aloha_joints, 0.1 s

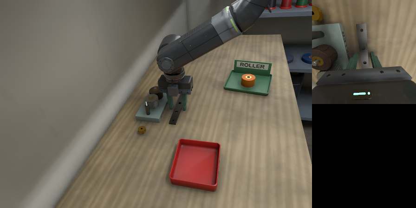R joints -8 56 64 0 60 -85, 679 20 12, 0 0 -100, -100 -4 0, 38. Torso joints 415. Base. Camera 461 625 526, 36 -71 -61, -93 -35 -14
[-0.137, 0.971, 1.120, 0.001, 1.052, -1.476, 0.35, 0.415, 0.000, 0.000, 0.000]

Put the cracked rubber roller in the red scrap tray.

[-0.137, 0.954, 1.117, 0.001, 1.072, -1.477, 0.35, 0.415, 0.000, 0.000, 0.000]
